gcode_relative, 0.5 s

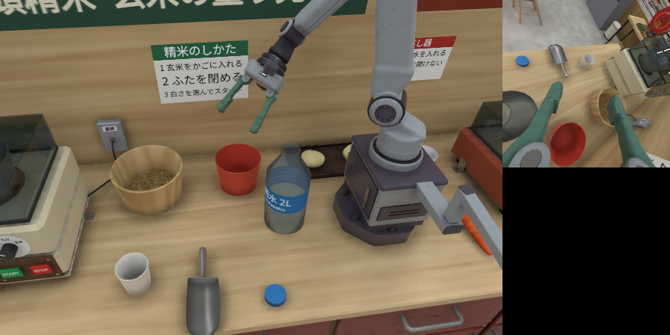R 379 -48 334, 61 43 -66, 74 -60 30, 75. Camera 453 634 800, -11 -73 -67, -99 14 1

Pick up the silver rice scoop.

G91 G1 X48.6 Y70.8 Z-85.3 A2.0 B2.6 C15.7 S66.6
